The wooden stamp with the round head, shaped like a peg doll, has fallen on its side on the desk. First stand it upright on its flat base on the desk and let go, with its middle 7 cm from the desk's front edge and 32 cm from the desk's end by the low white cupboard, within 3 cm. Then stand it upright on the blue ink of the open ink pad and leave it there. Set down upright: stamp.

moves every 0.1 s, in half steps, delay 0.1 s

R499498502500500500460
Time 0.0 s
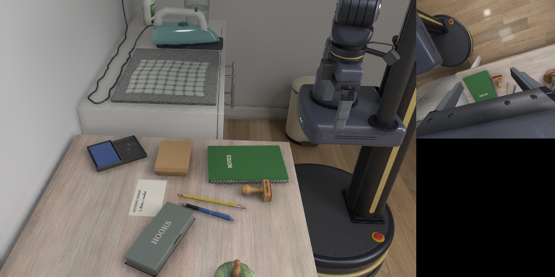C536 R571616433500600501495501400110e600536510

R487508500500500496460
R468522497498500490460
R445540493498500481460
R428552491500500473460
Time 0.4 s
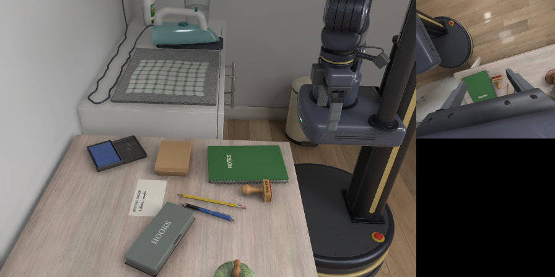C536 R565620432507600500496500400082e595539506

R420564489498500468460
R422568490497500465463
R426570492498500463500
R427572490498500463500
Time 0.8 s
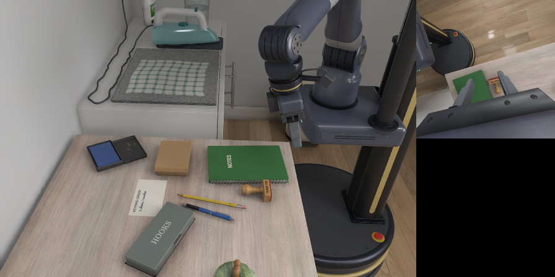C536 R548635430533594499496500400046e576550494

R431574490497500465500
R433576491497500465500
R441572493498500468500
R451564495499500475500
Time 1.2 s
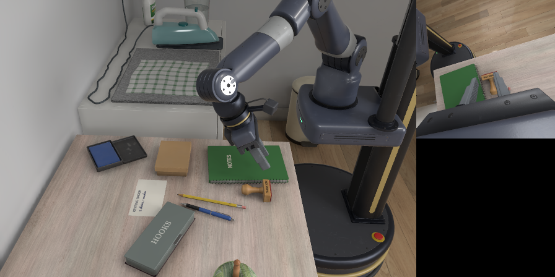C536 R533651428557582498496500400036e556572485

R464550496499500484500
R477536497499500488500
R489520499
R497506501
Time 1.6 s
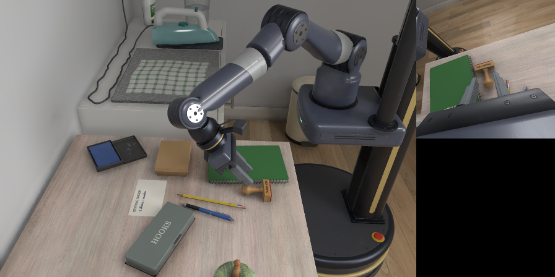C536 R527660427564576497496500400036e548586482

hold
hold
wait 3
R503496504
hold
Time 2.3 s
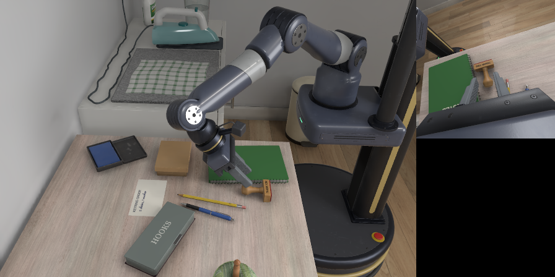C536 R527660427564577497496500400036e549585482

hold
R502500501
R504512500
R504526500
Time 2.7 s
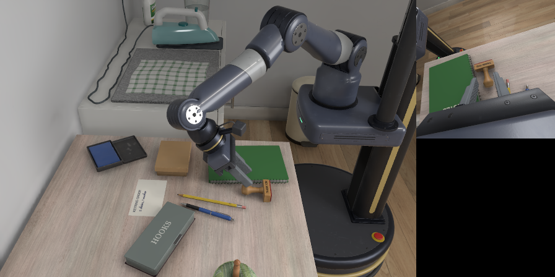C536 R527661427564577497496500400036e549585482

R504534500
R502536501
R502530501
R502524501
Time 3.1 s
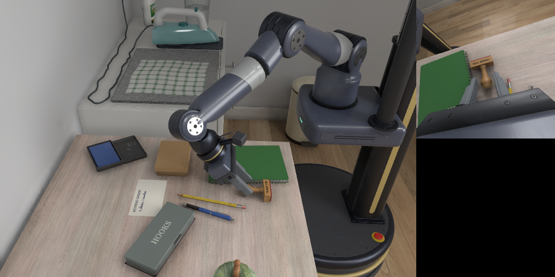C536 R528668427564577497496500400036e548589481

R502516501
R501510503
hold
hold
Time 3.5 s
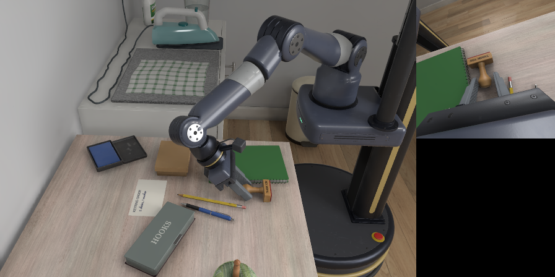C536 R528671427564577497496500400036e547590480

R502498501500500500464
hold
hold
hold
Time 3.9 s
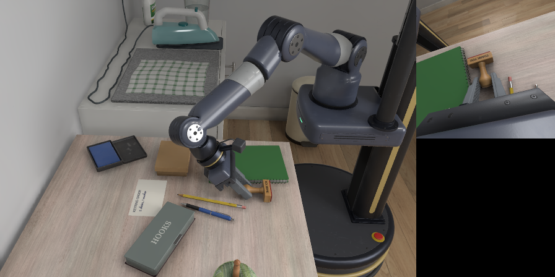C536 R528671427564577497496500400026e547591480

hold
hold
R503478499500500504500
R504458497501500512500
R508448493499500524500
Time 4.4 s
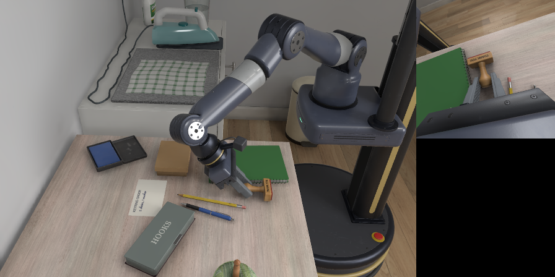C536 R528667426561579498496500400026e549586481

R510452489500500531500
R512456486500500536500
R512466486502502537500
R514472485502500537500
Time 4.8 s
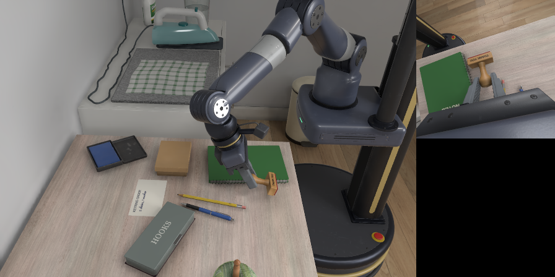C536 R530658423540592498495500400026e560571482

R515476483502500537500
R513480482500500536500
R513482482500500536500
R513486482502500537500
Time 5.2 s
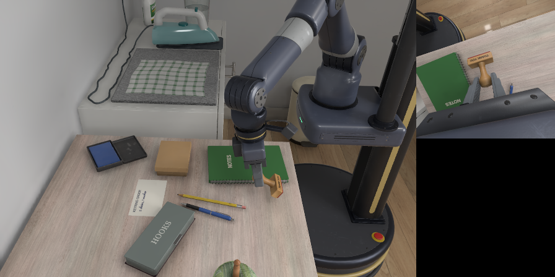C536 R533654419513599499496500400026e571562483

R513488482502500537500
R516488481502500537500
R515490483502502537500
R514492480501500538500
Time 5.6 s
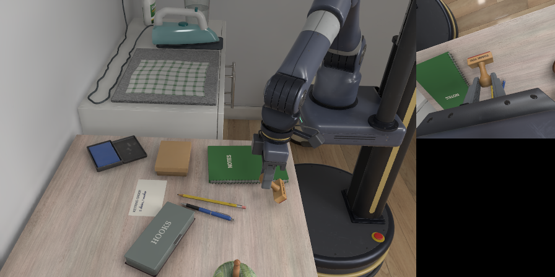C536 R536652415486599501495500400026e580557482

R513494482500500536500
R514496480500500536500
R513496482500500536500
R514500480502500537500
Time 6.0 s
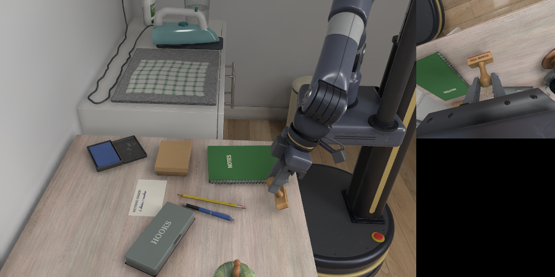C536 R538651410460592502495500400026e588557479

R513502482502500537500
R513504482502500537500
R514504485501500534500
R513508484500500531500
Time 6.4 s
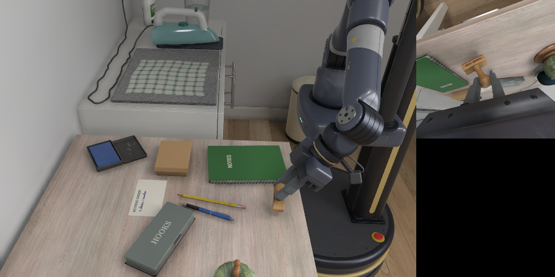C536 R541652406437577503495500400010e595560473

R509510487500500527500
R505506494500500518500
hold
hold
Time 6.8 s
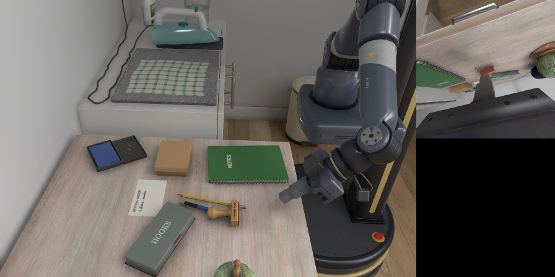C536 R543654404427568503495500400000e598564470

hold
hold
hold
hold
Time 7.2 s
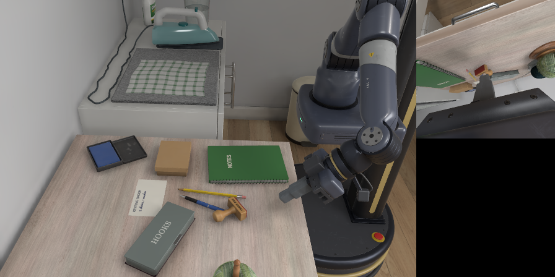C536 R543654404427568503495500400000e598564470

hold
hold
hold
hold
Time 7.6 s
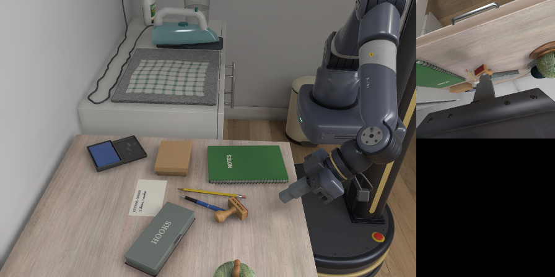C536 R543654404427568503495500400000e598564470

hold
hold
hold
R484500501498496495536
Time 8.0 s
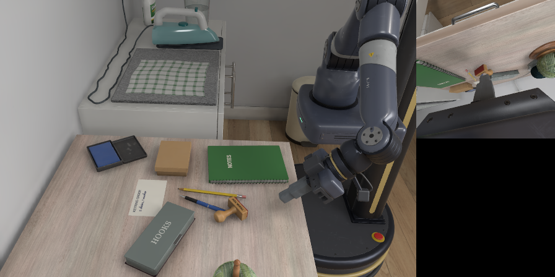C536 R543654404427568503495500400000e598564470

R469502500500490487500
R457504501502484479500
R454506502502482474500
R454506502500480473500
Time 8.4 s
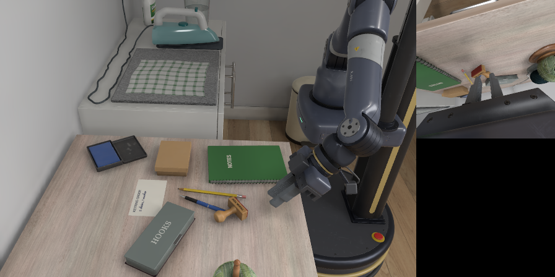C536 R535655404437578497505500400029e591561473

R458506499503480472500
R460504500504480473500
R462504501504480473500
R463504502504478473500
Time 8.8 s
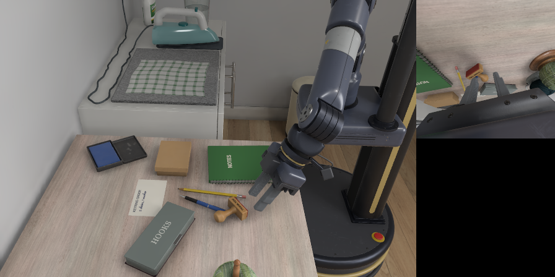C536 R527656404453588491518500402036e585561476

R466506501507478472500
R466506501509480473500
R466504501511480474500
R466504501510478476500
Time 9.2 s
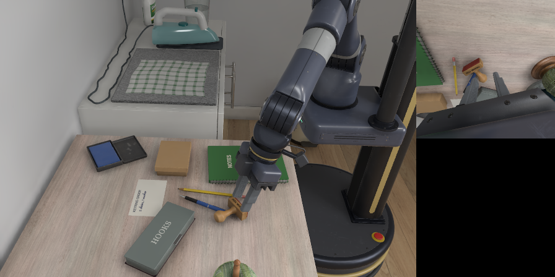C536 R518658404476597491535500406036e573568476

R466506501510478476500
R468506502512480477500
R472506502511482479500
R477504502508486484500
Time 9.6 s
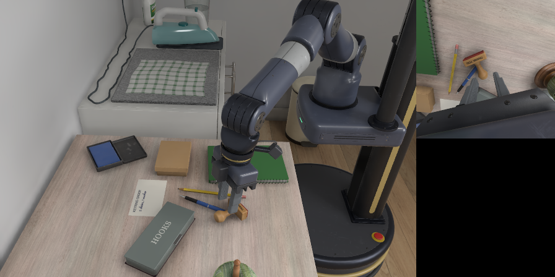C536 R511659404494600497549500413036e563581472

R483502503505490489500
R487502503505494494500
R492500503502496496500
R496500503501498498500
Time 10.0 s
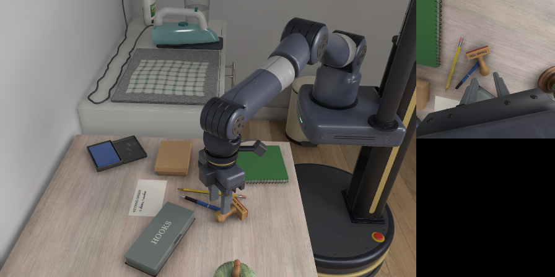C536 R508660404501600500553500415036e559589471

R501498503
hold
hold
R504512502
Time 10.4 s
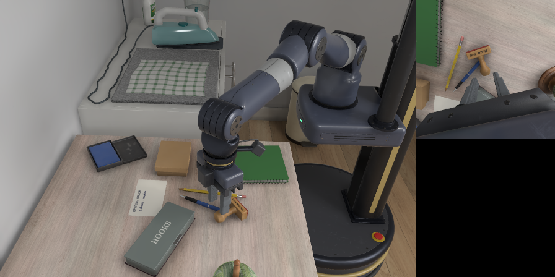C536 R508660404501600500553500415036e559590470

R504526500
R504534500
R504534502
R504532502
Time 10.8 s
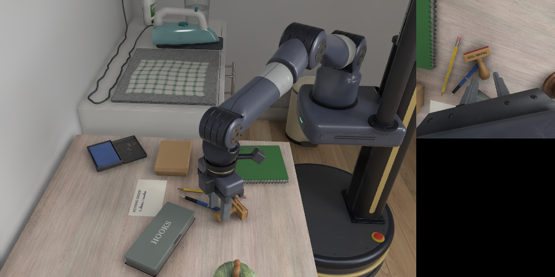C536 R508667404501600500553500415036e558591470

R502524501
R502516501
R501508503
hold
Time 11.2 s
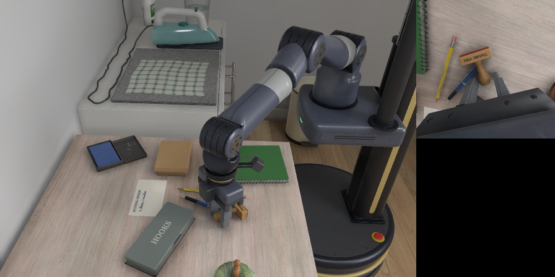C536 R509671404501600500553500416036e558593469

hold
R502498501500500500464
hold
hold
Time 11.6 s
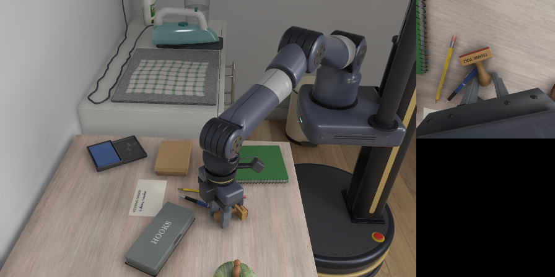C536 R509672404501600501553500415028e558593469

hold
hold
hold
R502480501498500504500
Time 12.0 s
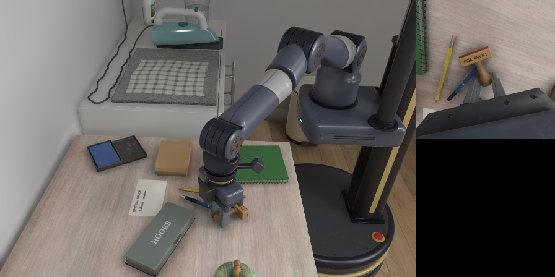C536 R509672404501600501553500415027e558593469

R504462502496502509500
R511452501490506515500
R515456501487510521500
R517458502485510526500
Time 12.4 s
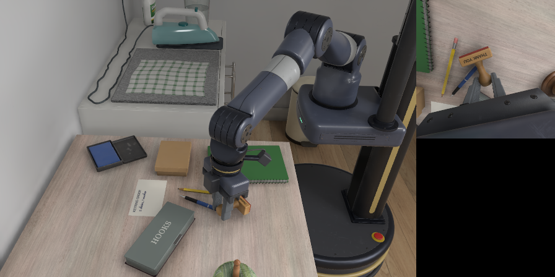C536 R510663404490599495550500413027e563580473

R521462502484512528500
R524466501484512528500
R524470501485512530500
R526476502487512531500
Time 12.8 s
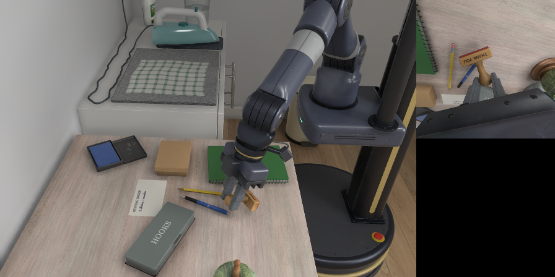C536 R515656404468594485542500409027e574565478

R526480502487510531500
R526482502487510531500
R528482503487512531500
R528484503487512530500
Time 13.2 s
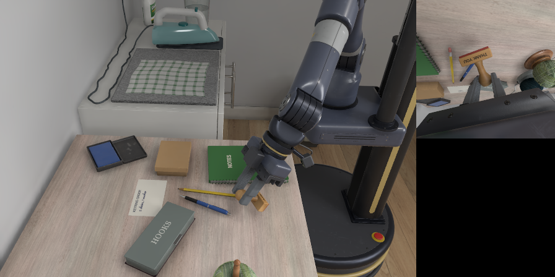C536 R520653403446582480535500406027e583558480

R528486503488512532500
R525490504490512533500
R526490502490512533500
R526492502490512533500
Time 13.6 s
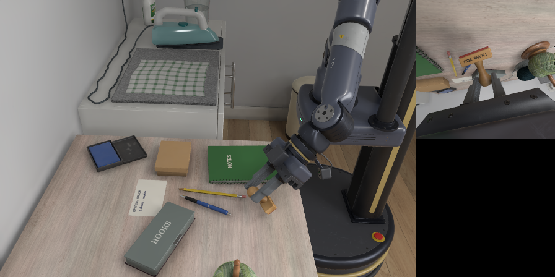C536 R526651404429567480528501404027e589557478

R526492502490512533500
R528494503490512533500
R529496501492512534500
R529498501495512533500
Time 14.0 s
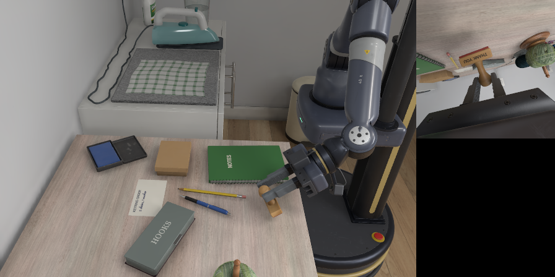C536 R532649403411543483518500402027e597563471

R528500503495512533500
R528502503495512533500
R526504502495512533500
R523508503496510530500
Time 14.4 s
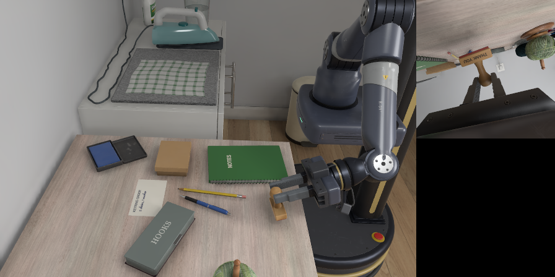C536 R538650403402519490510500400027e602572462

R521510504498508526500
R514508503497506519500
R510506503498504513500
hold
